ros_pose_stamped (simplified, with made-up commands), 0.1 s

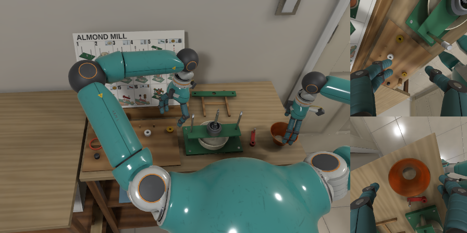R 383 -308 90, 0 1 -100, -94 34 0, 126, tips 0 -73 146, 12 71 146, -12 71 146. L 413 145 161, -13 20 -97, -81 -58 -1, 68, tips 0 43 145, 12 -42 146, -12 -42 147. Base. Camera -191 206 890, 63 -8 -77, -9 -100 2
right_pose: {position: {x: 0.3831, y: -0.3084, z: 0.0904}, orientation: {x: -0.573, y: 0.820, z: 0.002, w: 0.002}}
right_gripper: {position: 0.1261}
right_thumb: {thumb_x: 0.0000, thumb_y: -0.0725, thumb_z: 0.1457}
right_index: {index_x: 0.0115, index_y: 0.0708, index_z: 0.1464}
right_middle: {middle_x: -0.0115, middle_y: 0.0707, middle_z: 0.1464}
left_pose: {position: {x: 0.4134, y: 0.1448, z: 0.1611}, orientation: {x: -0.884, y: 0.453, z: 0.102, w: 0.058}}
left_gripper: {position: 0.0683}
left_thumb: {thumb_x: 0.0000, thumb_y: 0.0434, thumb_z: 0.1452}
left_index: {index_x: 0.0115, index_y: -0.0424, index_z: 0.1462}
left_middle: {middle_x: -0.0115, middle_y: -0.0415, middle_z: 0.1467}
base: {forward: 0.0000, left: 0.0000, turn_left: 0.000}

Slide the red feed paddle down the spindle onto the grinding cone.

right_pose: {position: {x: 0.3830, y: -0.3084, z: 0.0906}, orientation: {x: -0.573, y: 0.820, z: 0.002, w: 0.002}}
right_thumb: {thumb_x: 0.0000, thumb_y: -0.0719, thumb_z: 0.1458}
right_index: {index_x: 0.0115, index_y: 0.0712, index_z: 0.1460}
right_middle: {middle_x: -0.0115, middle_y: 0.0711, middle_z: 0.1462}
left_pose: {position: {x: 0.4159, y: 0.1878, z: 0.1580}, orientation: {x: -0.940, y: 0.326, z: 0.089, w: 0.036}}
left_gripper: {position: 0.0682}
left_thumb: {thumb_x: 0.0000, thumb_y: 0.0432, thumb_z: 0.1452}
left_index: {index_x: 0.0115, index_y: -0.0428, index_z: 0.1463}
left_middle: {middle_x: -0.0115, middle_y: -0.0417, middle_z: 0.1466}
base: {forward: 0.0001, left: -0.0001, turn_left: 0.000}
